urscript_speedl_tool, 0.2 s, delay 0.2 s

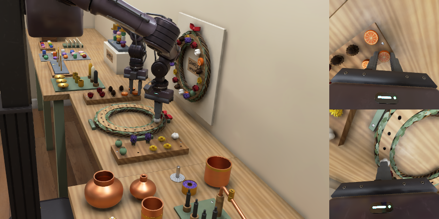R 14 604 1323, 0 100 -1, -89 1 45, 0. L -103 622 1633, 0 100 0, 97 0 -24, 31. Base. Camera 664, 3 40 92, 100 -7 0

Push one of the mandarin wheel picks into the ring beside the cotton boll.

speedl(in_tool([0.035, -0.023, -0.054, -0.01, 0.01, -0.13]), a=5) # right
rq_move(174) # right
speedl(in_tool([-0.060, 0.030, -0.179, 0.01, -0.01, 0.07]), a=5) # left
rq_move(254) # left
set_base([0.002, 0.001, 0.00])
